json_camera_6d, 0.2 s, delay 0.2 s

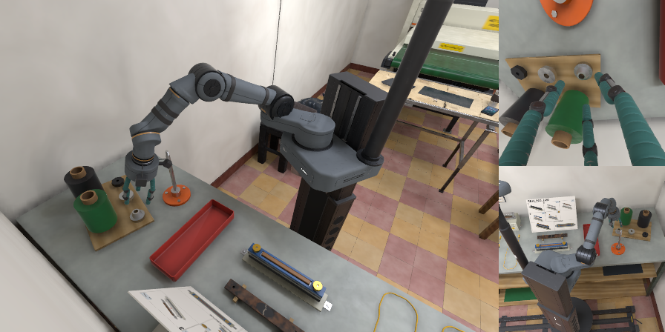R -409 113 928, -36 68 64, 91 42 5, 66. Base. Camera 847, 3 -75 -66
{"arm": {"position": [-0.409, 0.113, 0.928], "rotation": [0.232, -0.595, 0.769, 0.905, 0.422, 0.053], "gripper": 0.066}, "base": [0.000, 0.000, 0.000]}

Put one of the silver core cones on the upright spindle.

{"arm": {"position": [-0.416, 0.141, 0.950], "rotation": [0.157, -0.644, 0.748, 0.922, 0.368, 0.123], "gripper": 0.066}, "base": [0.000, 0.000, 0.000]}
